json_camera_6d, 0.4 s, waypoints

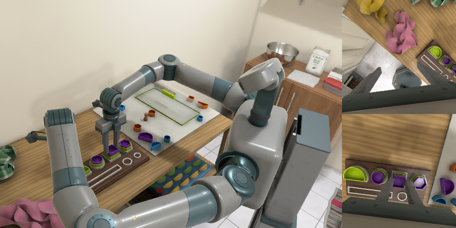R -264 148 1389, -11 81 58, 67 -37 64, 43. L -325 230 997, -10 81 58, -13 -59 80, 128. Base. Camera 1023, 11 -81 -58
{"right": {"position": [-0.264, 0.148, 1.389], "rotation": [-0.733, -0.458, 0.504, 0.672, -0.366, 0.644], "gripper": 0.043}, "left": {"position": [-0.325, 0.230, 0.997], "rotation": [-0.986, -0.008, -0.165, -0.129, -0.586, 0.800], "gripper": 0.128}, "base": [0.000, 0.000, 0.000]}

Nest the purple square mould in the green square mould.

{"right": {"position": [-0.265, 0.158, 1.396], "rotation": [-0.733, -0.459, 0.503, 0.671, -0.365, 0.645], "gripper": 0.033}, "left": {"position": [-0.325, 0.230, 0.997], "rotation": [-0.986, -0.008, -0.165, -0.129, -0.585, 0.800], "gripper": 0.128}, "base": [0.000, 0.000, 0.000]}
